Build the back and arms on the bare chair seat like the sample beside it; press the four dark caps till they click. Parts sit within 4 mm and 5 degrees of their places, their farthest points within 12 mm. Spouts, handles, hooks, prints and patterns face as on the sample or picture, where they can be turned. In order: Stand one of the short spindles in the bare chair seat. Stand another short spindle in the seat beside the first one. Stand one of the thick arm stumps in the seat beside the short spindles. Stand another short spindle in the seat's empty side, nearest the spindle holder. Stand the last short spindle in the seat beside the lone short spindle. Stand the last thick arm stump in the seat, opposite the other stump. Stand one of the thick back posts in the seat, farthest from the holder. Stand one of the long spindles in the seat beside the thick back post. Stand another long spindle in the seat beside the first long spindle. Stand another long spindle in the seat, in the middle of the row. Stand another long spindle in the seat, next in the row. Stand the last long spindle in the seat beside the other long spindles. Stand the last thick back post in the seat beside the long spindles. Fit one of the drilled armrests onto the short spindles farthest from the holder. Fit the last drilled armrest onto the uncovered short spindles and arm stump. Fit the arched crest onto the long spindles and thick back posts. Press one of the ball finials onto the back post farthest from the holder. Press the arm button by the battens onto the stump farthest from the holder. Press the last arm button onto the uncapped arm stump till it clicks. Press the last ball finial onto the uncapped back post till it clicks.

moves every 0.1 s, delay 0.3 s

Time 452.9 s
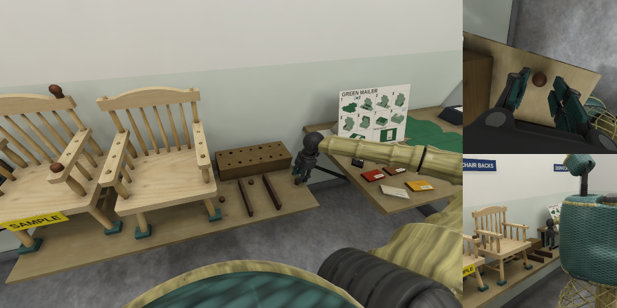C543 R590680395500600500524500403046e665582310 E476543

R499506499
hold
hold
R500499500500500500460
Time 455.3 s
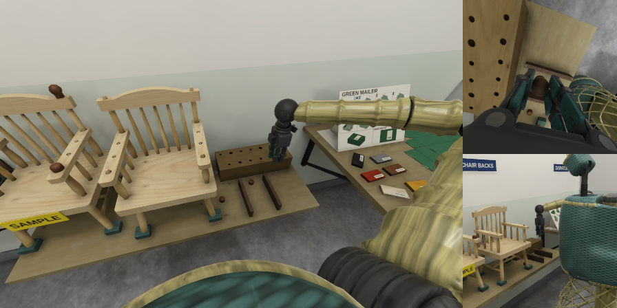C543 R547635390500600500524500403029e649552331 E476543

R458467497
R458467496
R457467496
R457467496
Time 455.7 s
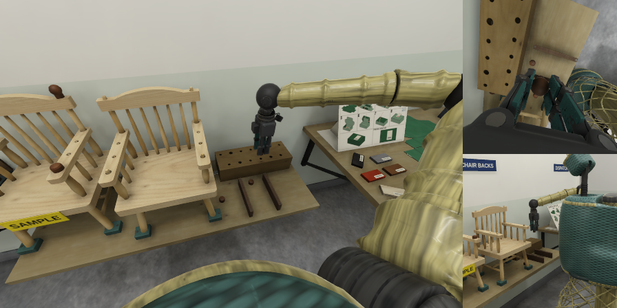C543 R528621388500600500524500403029e636539340 E476543

R458467497
R458467497
R458466497
R458466497
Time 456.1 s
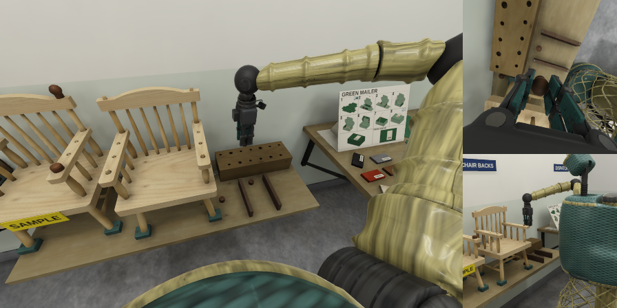C543 R509606386500600500524500403029e621525347 E476543

R458467497
R458467497
R457467497
R457467497
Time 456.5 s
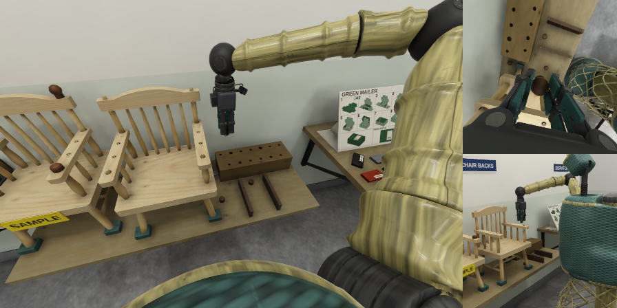C543 R491591385500600500524499403029e604513350 E476543

R458467497501500500500
R458467498
R458467499
R457468498
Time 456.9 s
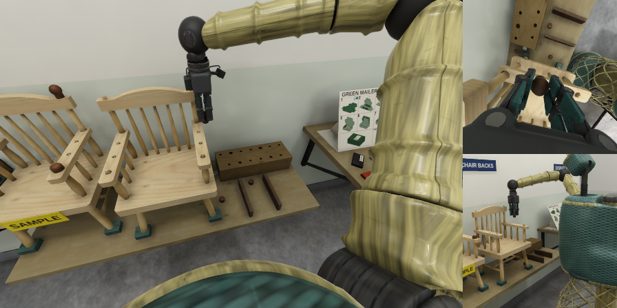C543 R472577383500600500524500403029e587504352 E476543

R457469498
R457468499
R456469499
R455470499
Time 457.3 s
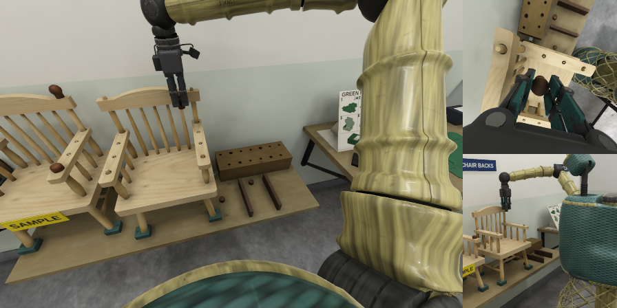C543 R453562383501600500525500403029e569497351 E476543

R454472500
R453474501
R452478502
R450482502
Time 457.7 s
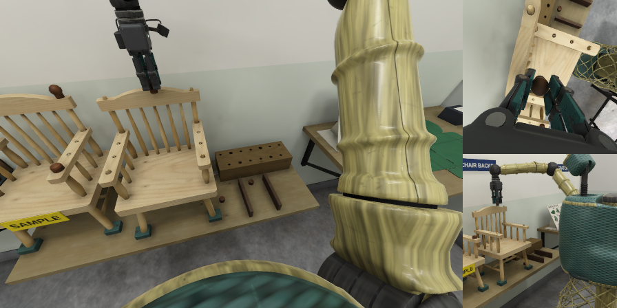C543 R433549382500600500525500403029e549492350 E476543

R449490502
R449499503
R454513505
R462524505
